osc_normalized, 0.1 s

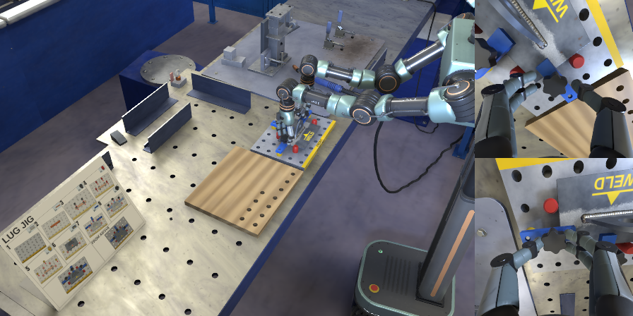R 620 -124 67, 0 0 -100, 23 97 0, 30, tips 0 -23 145, 12 23 146, -12 24 146. L 651 71 67, 0 0 -100, -63 78 1, 54, tips 0 36 145, 12 -35 146, -12 -35 147. Base. Camera 291 1502 1283, 28 -69 -67, -94 -35 -3

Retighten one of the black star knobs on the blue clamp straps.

[0.006, -0.002, 0.001, -0.001, -0.003, -0.157, 0.81, 0.000, 0.000, 0.000, 0.000, 0.000, 0.000, 0.000, 0.000, 0.000, 0.003, -0.002, -0.002, 0.000, 0.000, 0.000, 0.13, 0.000, 0.000, 0.000, 0.000, 0.000, 0.000, 0.000, 0.000, 0.000, 0.000, 0.000, 0.000]
